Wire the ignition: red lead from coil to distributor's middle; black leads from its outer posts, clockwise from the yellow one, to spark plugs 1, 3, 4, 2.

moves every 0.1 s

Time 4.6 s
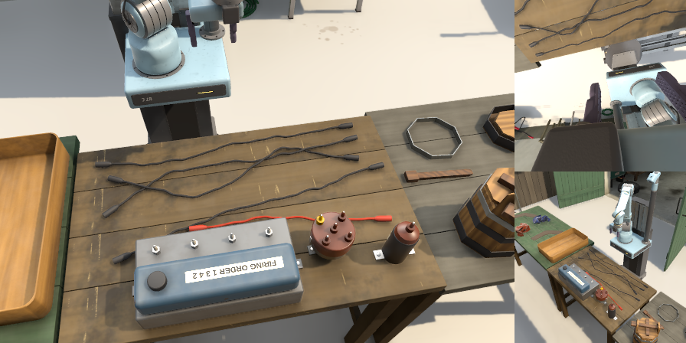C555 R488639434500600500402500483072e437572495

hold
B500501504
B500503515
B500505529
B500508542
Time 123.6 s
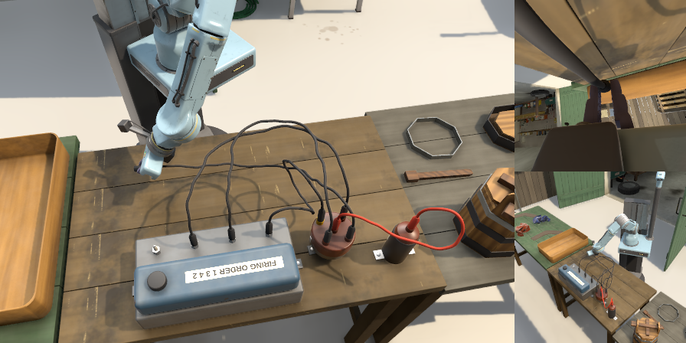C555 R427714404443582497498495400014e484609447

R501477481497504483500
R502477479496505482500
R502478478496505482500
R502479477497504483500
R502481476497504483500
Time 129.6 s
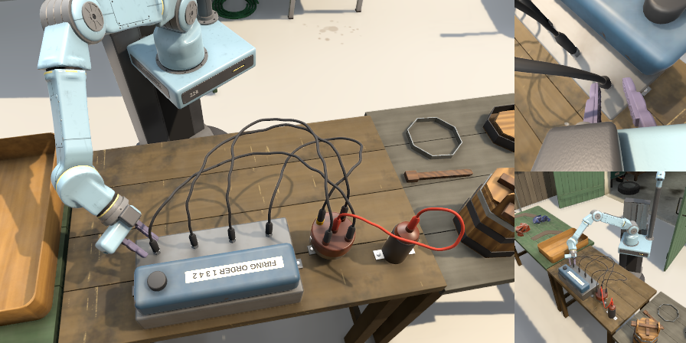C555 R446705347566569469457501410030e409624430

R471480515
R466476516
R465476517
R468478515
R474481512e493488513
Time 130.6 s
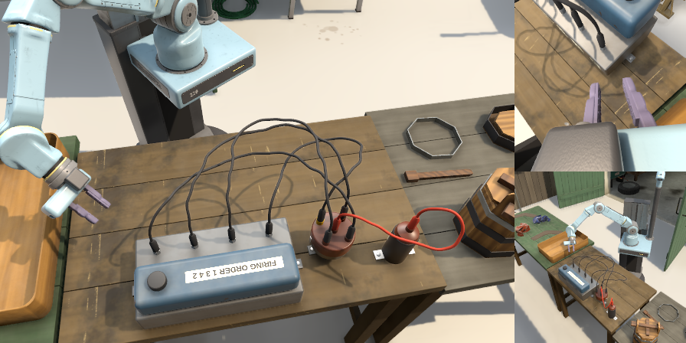C555 R423689358566569469457501410030e400612443

hold
hold
hold
hold
hold
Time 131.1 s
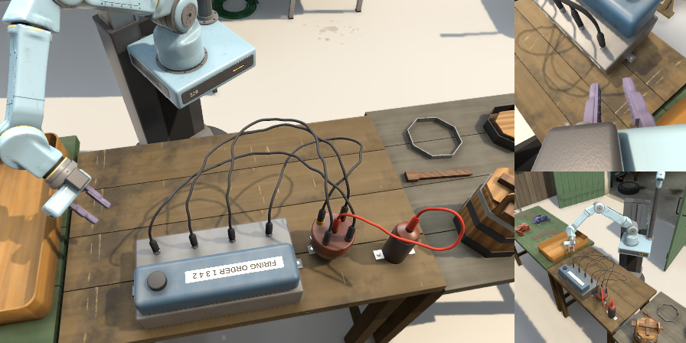C555 R423689358566569469457501410030e400612443

hold
hold
hold
hold
hold
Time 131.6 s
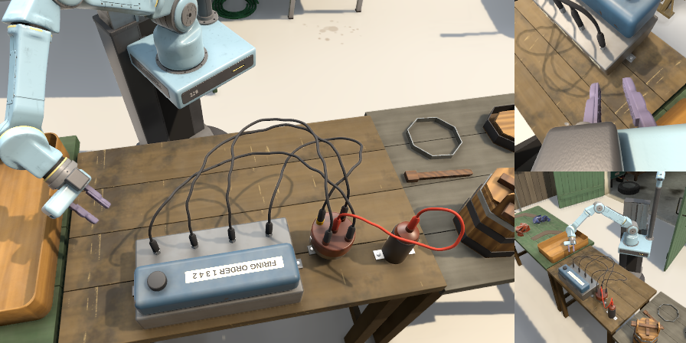C555 R423689358566569469457501410030e400612443

done
